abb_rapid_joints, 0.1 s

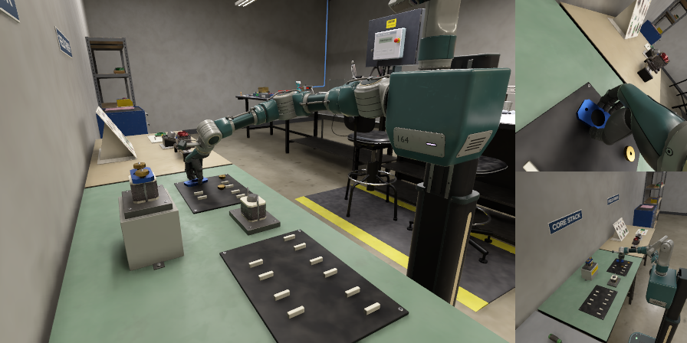R joints 68 76 -81 76 49 -71 85, 511 -611 19, -2 -1 -100, 28 -96 1, 41, tips 15 17 124, 21 73 126, 4 74 125, -13 73 122, -28 70 109. Torso joints 691. Base. Camera 781 460 390, -43 -85 -31, -89 46 -3
MoveAbsJ [68.3,75.8,-81.3,76.2,49.1,-70.5,84.8], vmax, fine, tool0;
g_MoveTo 41.3;
Set_thumb [15.4,17.2,124.5];
Set_index [20.8,73.4,125.5];
Set_middle [4.0,73.5,125.1];
Set_ring [-12.6,72.8,122.0];
Set_little [-27.9,69.8,109.4];
Set_torso [690.9];
Set_base [0.0,0.0,0.0];

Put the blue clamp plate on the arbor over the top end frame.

MoveAbsJ [70.5,78.2,-79.4,79.1,49.9,-71.6,79.6], vmax, fine, tool0;
g_MoveTo 26.5;
Set_thumb [16.3,32.7,121.4];
Set_index [20.7,64.9,123.5];
Set_middle [4.1,69.5,124.1];
Set_ring [-12.3,70.6,122.0];
Set_little [-27.8,69.7,109.4];
